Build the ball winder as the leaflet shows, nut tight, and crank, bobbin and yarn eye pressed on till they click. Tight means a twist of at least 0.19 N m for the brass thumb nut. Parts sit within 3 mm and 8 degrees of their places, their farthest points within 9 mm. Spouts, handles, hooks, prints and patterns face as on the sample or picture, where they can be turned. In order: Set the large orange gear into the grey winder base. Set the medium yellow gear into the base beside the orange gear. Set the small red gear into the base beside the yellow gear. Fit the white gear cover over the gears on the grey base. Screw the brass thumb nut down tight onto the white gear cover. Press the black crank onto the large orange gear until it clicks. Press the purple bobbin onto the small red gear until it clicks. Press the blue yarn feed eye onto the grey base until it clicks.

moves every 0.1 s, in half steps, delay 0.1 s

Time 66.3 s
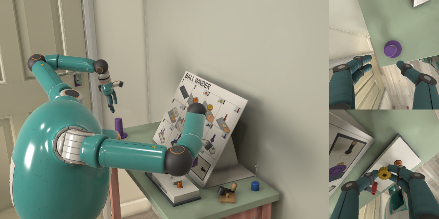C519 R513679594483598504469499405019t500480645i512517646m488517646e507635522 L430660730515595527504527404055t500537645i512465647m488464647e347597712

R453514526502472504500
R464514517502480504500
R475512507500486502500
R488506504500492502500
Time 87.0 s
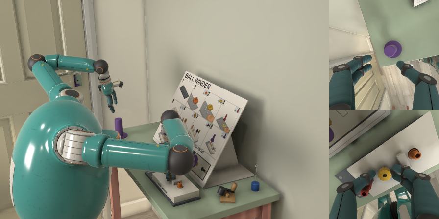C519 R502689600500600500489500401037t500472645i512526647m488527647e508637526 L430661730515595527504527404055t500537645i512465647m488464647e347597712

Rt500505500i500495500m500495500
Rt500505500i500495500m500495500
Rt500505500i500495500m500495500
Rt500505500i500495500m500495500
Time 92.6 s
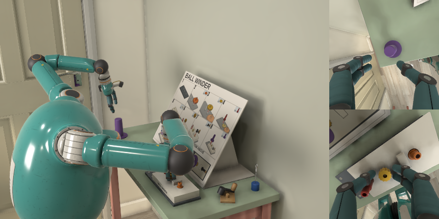C519 R502689600501600499488500401037t500472645i512526647m488527647e508637526 L430661731515595527504527404055t500537645i512465647m488464647e347598712

hold
Ri500503500
Rt500503500i500496500m500495500
Rt500504500i500495500
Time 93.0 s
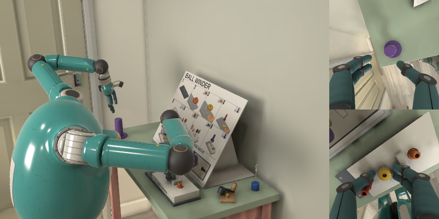C519 R502689600501600499488500401036t500473645i512526647m488526647e508637526 L430661730515595527504527404055t500537645i512465647m488464647e347598712

Rt500504500i500495500m500495500
Rt500504501i500494500m500495500
Rt500504501i500494500m500495500
Rt500505500i500494500m500495500
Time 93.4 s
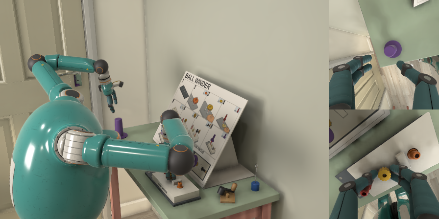C519 R502689600501600500488500401024t500478646i512519647m488520647e508637526 L430660730515595527504527404055t500537645i512465647m488464647e347598712

Rt500506500i500494500m500494500
Rt500501500i500494500m500499500
Rt500507497i500495498m500494498
Rt500520491i500486494m500485494
Rt500531484i500478489m500476489
Rt500532482i500476488m500475488
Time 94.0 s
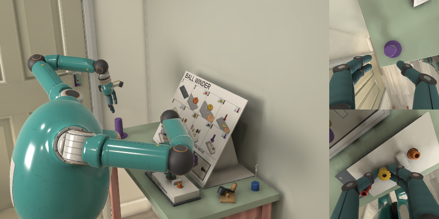C519 R502689600500600500488500401018t500481645i512515647m488517647e508637526 L430661730515595527504527404055t500537645i512465647m488464647e347598712

R500500498500504500500m500474488
R500498498500520500500t500531483
R500498498500540500500
R500498498500552500500
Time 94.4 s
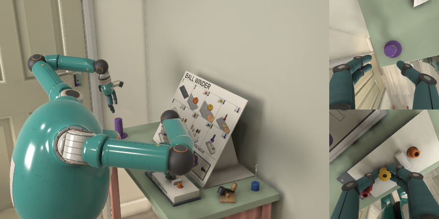C519 R502689600500600499474500403017t500482645i512514646m488517647e508637526 L430661731515595527504527404055t500537645i512465647m488464647e347598712

R500498498500552500500
R498500500500484500500
Ri500481491m500472487
hold
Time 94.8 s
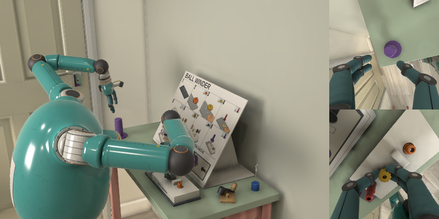C519 R503689599501600499470500405015t500482645i512510645m488518647e508637526 L430660730515595527504527404055t500537645i512465647m488464647e347598712

Ri500484493
hold
R500500500500500500500
hold
hold
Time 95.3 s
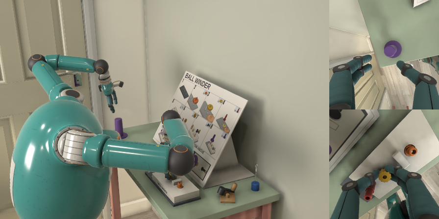C519 R503689599500600499470499405015t500483645i512510645m488518647e508637526 L430661730515595527504527404055t500537645i512465647m488464647e347598712

R498500500
Rt500522490i500489495m500479492
Rt500507498i500497499m500493498
Rt500499500i500501500m500501500
Rt500498500i500502500m500502500
Rt500497500i500503500m500503500
Rt500496500i500505500m500504500
Rt500494500i500511501
